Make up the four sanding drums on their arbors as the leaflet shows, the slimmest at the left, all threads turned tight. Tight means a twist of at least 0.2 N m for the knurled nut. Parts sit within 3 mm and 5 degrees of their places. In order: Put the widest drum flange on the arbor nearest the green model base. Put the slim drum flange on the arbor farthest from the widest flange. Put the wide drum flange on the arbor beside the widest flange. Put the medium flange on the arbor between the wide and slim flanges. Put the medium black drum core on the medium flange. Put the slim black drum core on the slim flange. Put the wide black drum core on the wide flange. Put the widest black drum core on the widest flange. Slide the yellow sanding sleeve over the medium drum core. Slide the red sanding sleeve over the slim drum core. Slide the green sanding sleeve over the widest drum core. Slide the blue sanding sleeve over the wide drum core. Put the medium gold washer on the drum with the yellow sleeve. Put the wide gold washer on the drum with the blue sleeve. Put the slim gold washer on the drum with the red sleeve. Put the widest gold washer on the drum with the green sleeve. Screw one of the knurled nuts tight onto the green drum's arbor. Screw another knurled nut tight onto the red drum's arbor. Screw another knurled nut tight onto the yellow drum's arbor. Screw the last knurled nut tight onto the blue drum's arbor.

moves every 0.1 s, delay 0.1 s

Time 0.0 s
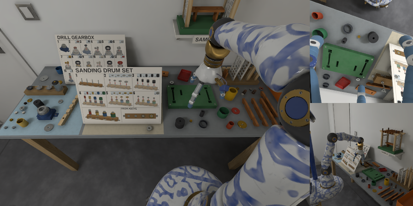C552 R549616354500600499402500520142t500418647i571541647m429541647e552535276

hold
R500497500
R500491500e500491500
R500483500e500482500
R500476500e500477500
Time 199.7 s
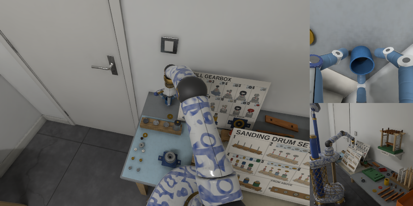C552 R523690408501600507505493600056t500464646i531518647m469518647e531589332

hold
hold
Rt500504500i495497500m505497500
hold
Rt500504500m505497500
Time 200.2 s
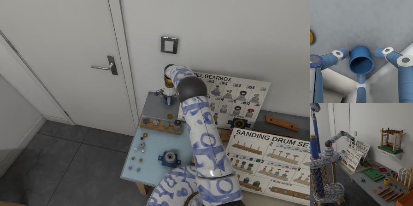C552 R523690408501600507505493600050t500467646i528516647m472516647e531589333

Rt500504500i495497500m505497500
Rt500504500i495497500m505497500
Rt500504500i495497500m505497500
Rt500501500i498499499m502499499
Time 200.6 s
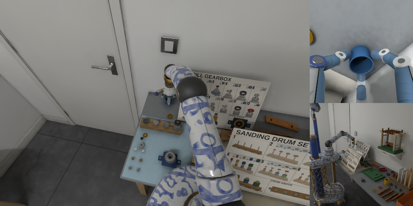C552 R523690408501600507505493600041t500470647i524514647m476514647e531589332

Rt500506498i491495496m509494496
Rt500513495i483490492m517490492
Rt500517493i479488489m521488489
R500495499
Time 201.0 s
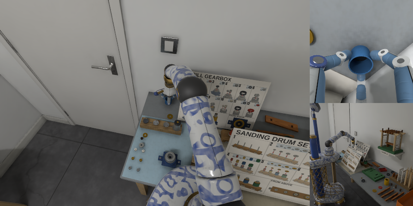C552 R523690408501600507505493600038t500472646i523513646m477513646e531589333

R500485499i481489490m520489490
R500472500
R500459500500501500500
R499450499500503500500
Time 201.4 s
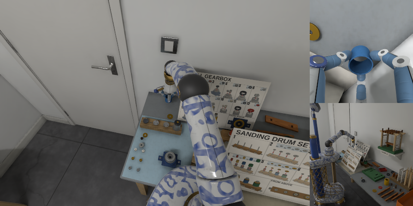C552 R523679408501600507505493600038t500472646i522513646m477513646e531583330

R498446497500507500500
R496456493499508500500
R493471487499507500500
R490484481499506500500
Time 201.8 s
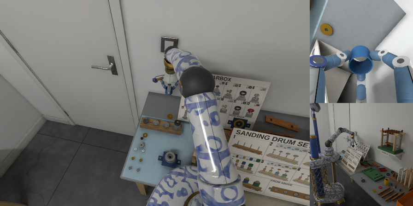C552 R522661405502600507515493599038t500472646i522513646m477513646e530573324

R489490476500505500500
R495487472500506500500
R508480468499508500500
R521477466499509500500
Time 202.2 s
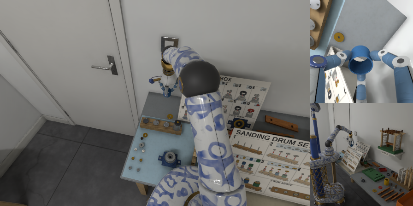C552 R521655393502600507524493597038t500472646i522513646m477513646e529561315

R530482468499508500500
R539489471499509499500
R547494475499510499500
R551496477499510500500
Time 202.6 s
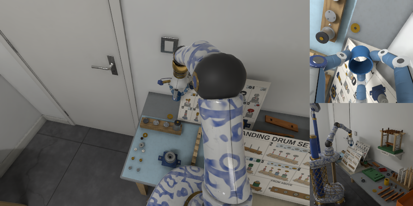C552 R536650381504600507537492593038t500472646i522513646m477513646e535550305

R553497478499510500500
R552498478499510500500
R552498479499510500500
R553498479499510500500i482488491
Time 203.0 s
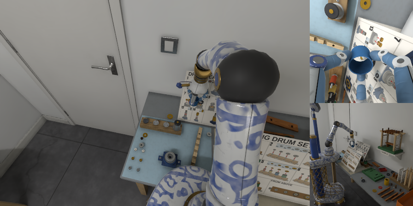C552 R558649372504600506550493586038t500472646i522513646m477513646e543546299

R552498479500510499500
R552499478500510499500
R553498478500510499500
R553498479499510500500
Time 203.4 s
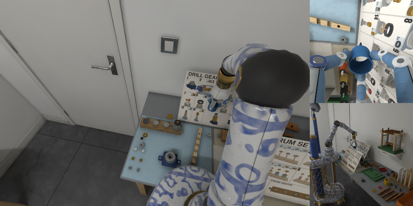C552 R580649363505600505562493578038t500472646i523513646m477513646e550544296

R552498478499510500500
R552499478500510499500
R552499478500510499500e514503501
R552498478500510500500
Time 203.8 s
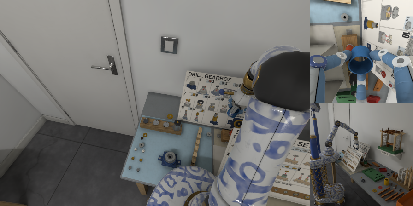C552 R602648354506600504573493568038t500472646i523513646m477513646e557544295

R552498479500510500500
R553498478499510499500
R553498478499510499500
R551498479500510499500
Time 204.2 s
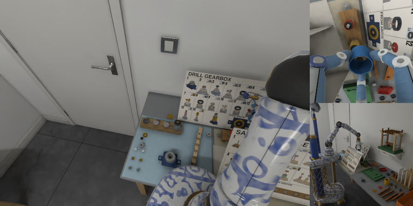C552 R624647345506600503582494557038t500472646i523512646m477513646e566547297

R551498479500510499500
R545499481500508500500
R535499486500506500500
R522499491500504499500
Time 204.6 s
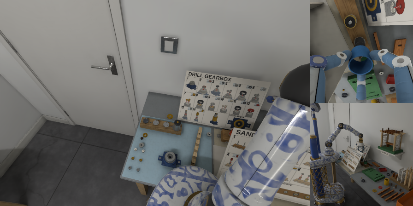C552 R643647338506600502588494547038t500472646i523512646m477513646e576551298

R509500496
hold
hold
R500499500
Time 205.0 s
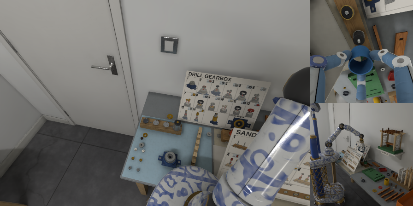C552 R645647337507600502589493545038t500472646i523512646m477513646e577552298

R500507500i481489491m519488491
R500521499501500500500
R500535499
R500543500
R500540501
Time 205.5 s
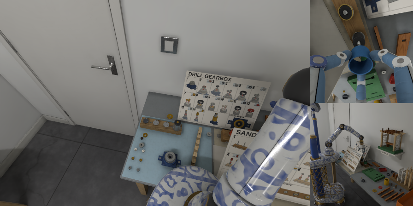C552 R646657337507600502589493545038t500472646i522513646m477513646e580556301

R499530500
R499519499
R500513499
R500514500
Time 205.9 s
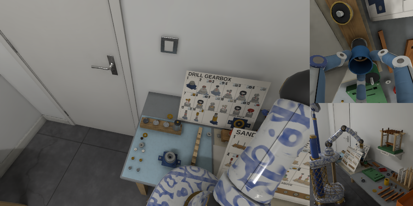C552 R645669337507600502589493545038t500472646i522513646m477513646e583560304

R500520501
R500522501
R500517500
R500510500
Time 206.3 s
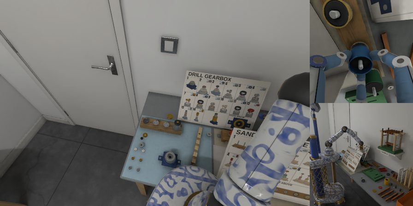C552 R645677337507600502589493545038t500472646i522513646m477512646e585563306

R500504500
hold
hold
Rt500508497i491494496m510494496
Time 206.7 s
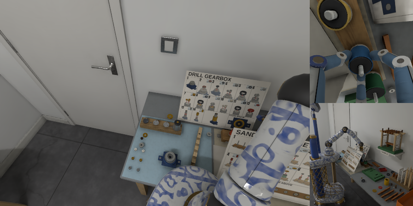C552 R645678337507600502589493545038t500472646i522513646m477513646e586564306

Rt500499500i499500500m501500500
Ri501500500m499500500
Rt500499500i501501500m499501500
Rt500498500i501501500m499501500
Rt500497500i502501500m498501500
Rt500495500i506503500m494503500
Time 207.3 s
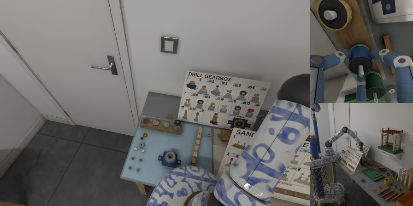C552 R645678337507600502589493545044t500469646i525514646m475514647e586564306

Rm495503500
Rt500499500i504502500
hold
R500495500
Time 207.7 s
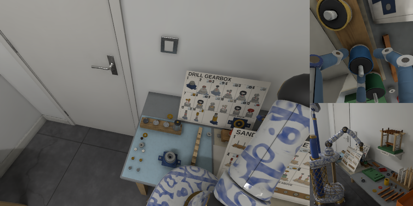C552 R645678337507600502589493545054t500465646i530517646m470517647e586564306

R500487500
R500474500
R500461499
R495457501500499500500
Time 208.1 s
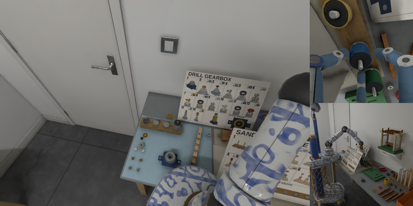C552 R645671337507600503589493545054t500466646i530517646m470517647e582559303

R486461503499497501500
R474471506499495501500
R461481510499494501500
R451489512499494501500
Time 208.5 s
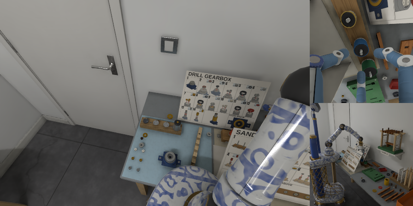C552 R638656338506600503587493550054t500466646i530517646m469517647e573551299

R448495513499495501500
R447498514499495501500
R446499514499494501500e472490497
R445500513499494501500
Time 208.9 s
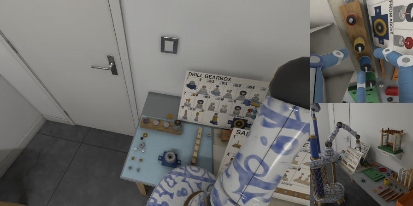C552 R616654344506600502582494556054t500466646i530517646m469517647e561545296

R447500513499494501500
R448499513500494501500
R447499513500494502500
R446499513499494502500
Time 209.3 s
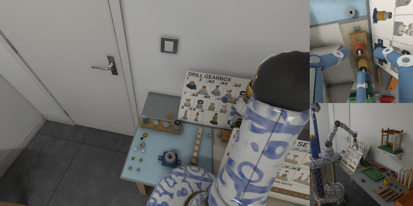C552 R593654349505600502577495564054t500466646i530517646m470517647e552543293

R447499513499494501500
R446500511500494501500
R446502508500494501500
R446504505499494501500
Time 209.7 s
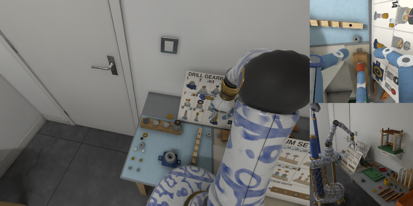C552 R570654353504600502571496570054t500466646i530517646m470517647e545541292

R446507502499494501500
R446509498500494502500
R447511495500494502500
R447511494500494501500
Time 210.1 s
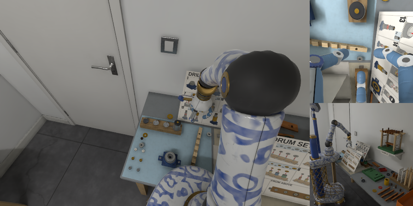C552 R548657353503600501565497576054t500466646i530517646m470517647e538542291

R447512493500494501500
R447512492500494501500
R448512492500494502500
R447512492499494502500
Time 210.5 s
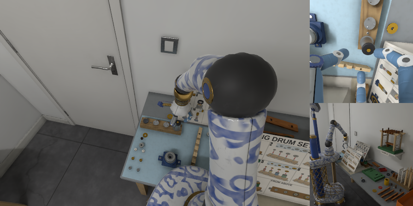C552 R526662350502600501558498582054t500466646i530517646m469517647e530543292

R446513493499494501500
R448512493500494501500
R449512492500494501500
R455510493500495502500
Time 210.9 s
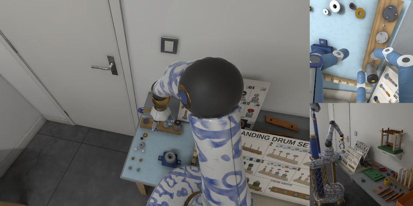C552 R504668347501600500551499586054t500466646i530517646m469517647e521547294

R465508495500496501500
R478505497
R491502498500499501500
hold
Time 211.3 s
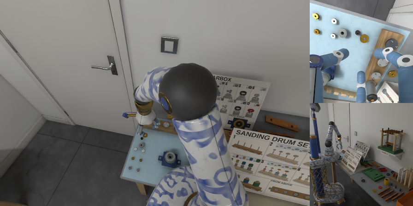C552 R491671345501600500546499589054t500466646i530517646m469517647e516549295

hold
hold
Rt500503501i499500501m501500501
Rt500520503i495499503m505497504
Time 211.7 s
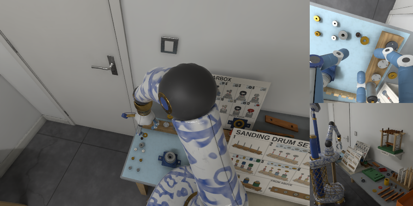C552 R491671345500600500546500589053t500466646i530517647m470517647e516549295

Rt500541499i489497508m510494507
Rt500556487i486496507m513492507
Rt500547482i487496505m512493504
Ri491497501
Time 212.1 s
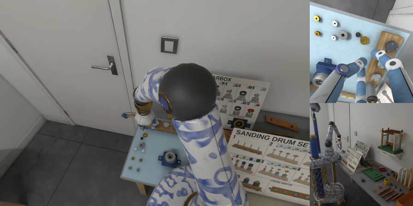C552 R491671345500600500546500589030t500521639i519515655m480511655e516549295

Rt500511492m505497500
Rt500505496i496498500m503498500
hold
R500506499m501499500
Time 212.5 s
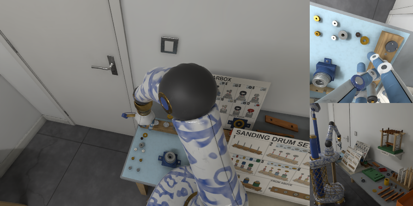C552 R491671345500600500546500589031t500533630i514513656m485508655e516549295

R500516498
R500527497
R500534496
R500534496
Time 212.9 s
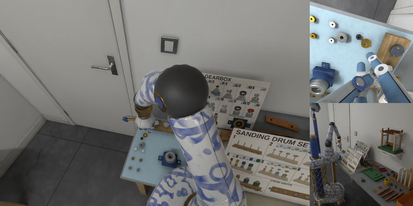C552 R491681344500600500546500589030t500533630i513512656m485508655e513554299

R499531497
R500524498
R500516500
R500509500
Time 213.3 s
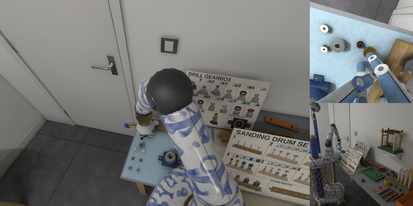C552 R490691343500600500546500589029t500533630i511512655m485508655e510559304

hold
hold
hold
R506505496i503501500
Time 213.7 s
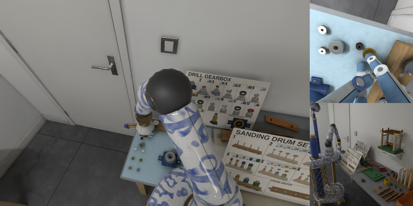C552 R490691344500600502546499589028t500533630i510512655m485508655e509559304

R510505493
R515505490i503501500
R518505488i498500499
R517506488i494499499
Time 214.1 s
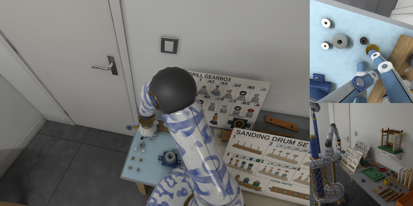C552 R495691341499600502546498589035t500533630i521514657m485508655e512557304

R515506489i491499499
R511505492i492498498
R509504494i488498498
R506501496i489498498
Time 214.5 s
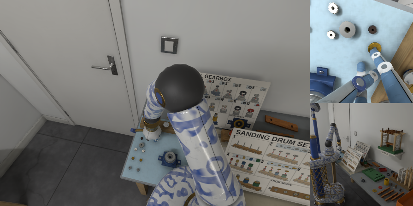C552 R499691338499600502546498589034t500533630i519515657m485508655e515555303

R503497497i491498498
R501487499i492497498
R500477500i498498499
R500469500i502499500
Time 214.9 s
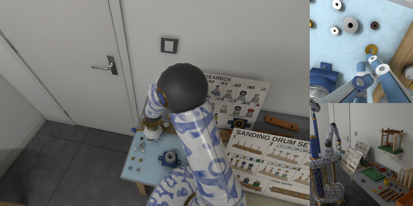C552 R500686337500600501546500589028t500533630i509512655m485508655e516552300

R500466500
R501469500i503501501
R500475499
R500486500
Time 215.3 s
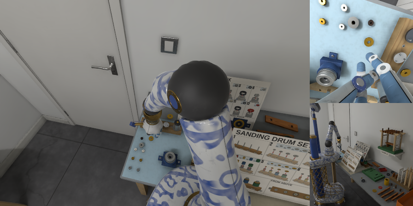C552 R500673337500600501546500589030t500533630i513513655m485508655e520546292

R500495500
hold
hold
Rt500495505i503501501m497502501
Rt500470519i518509502m483510502
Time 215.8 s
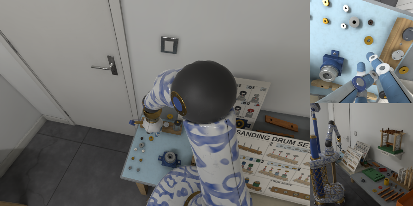C552 R500672336500600500546500589030t500533630i513513655m485508655e521545291

Rt500439526i538519499m466520500
Rt500413517i547523493m457525494
Rt500415499i542520490m462523491
Ri527513490m473516490
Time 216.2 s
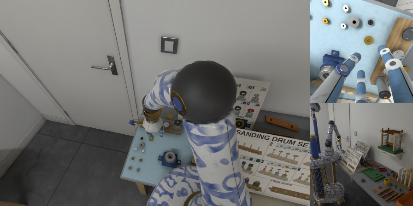C552 R500672336500600500546500589090t500459657i552531655m450528655e521545291

hold
Rt500491496i505503497
hold
R499499504500495500500t500504499i496498500m504498500
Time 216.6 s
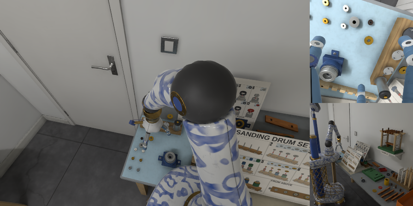C552 R500672336500600500546500589142t500419647i571541647m430540647e521545291

R496498510500487500500t500510500i491495500m509495500
R494498514500481500500t500512500i490494500m510494500
R494499514500480500500t500510499i491495499m509495499
R496499511500484500500t500506499i491495499m509495499
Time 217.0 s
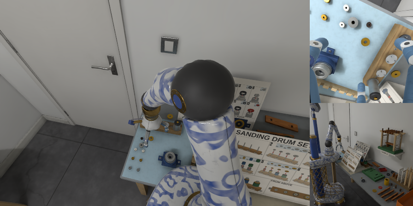C552 R498671341500600500528500596124t500430647i561535647m440535647e521547294

R498499505t500505500i490494500m510495500
R499500501500498500500t500505500i489494500m511494500
Rt500507500i489494500m511494500
Rt500508500i489494500m510494500
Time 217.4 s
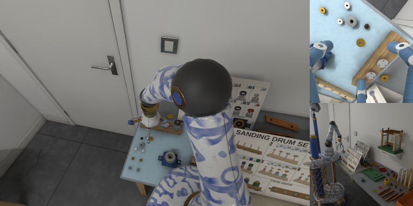C552 R497671343500600500517500598101t500437647i549528647m452528647e521547295

Rt500508500i489494498m510494498
R500499500t500508500i490494494m510494494
Rt500509500i490494490m510494490
Rt500509500i489493488m511493488
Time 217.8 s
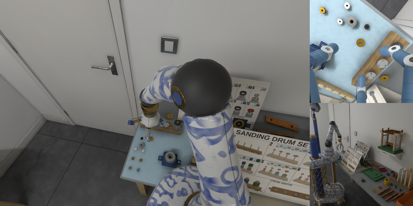C552 R497671343500600500517500598074t500447647i535521643m465521643e521547295

Rt500511496i490494492m510494492
Rt500512491i496498496m504498496
Rt500512488i498499499m503499499
Rt500511490i498499500m502499500
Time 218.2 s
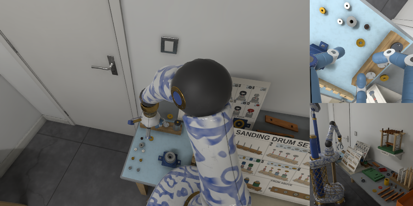C552 R497671343500600500518500598049t500462641i525515633m475515633e521547295

Rt500508497i496498498m504498498
R500506499t500496504i499499500m501499500
R500519498t500498500
R500532498t500501497
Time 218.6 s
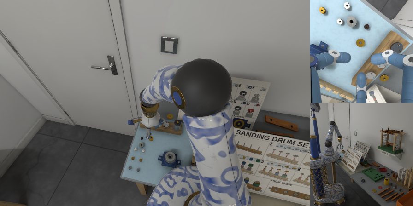C552 R497673343500600500518500598042t500467637i523513632m477514632e520549297

R500543499t500505496
R500546499t500504498
R500541499t500503498i496498498m504498498
R501530500t500501500i500501500m499500500
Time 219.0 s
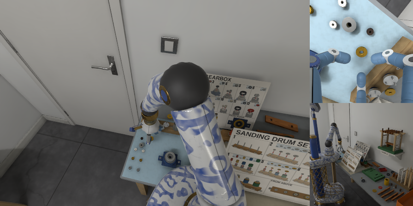C552 R497691342500600499518501598040t500471633i524513633m477514633e515559307

R501520500501500501500t500501500i501501500m499501500
R500512500i502501501
R500505500
hold
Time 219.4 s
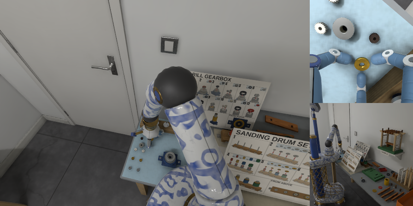C552 R497698342500600500518500598038t500473632i523514632m477514632e514562310

hold
Rt500505501i496498501m503498501
R500503500
Rm504498501
R500503500t500503501i496497501m504498501
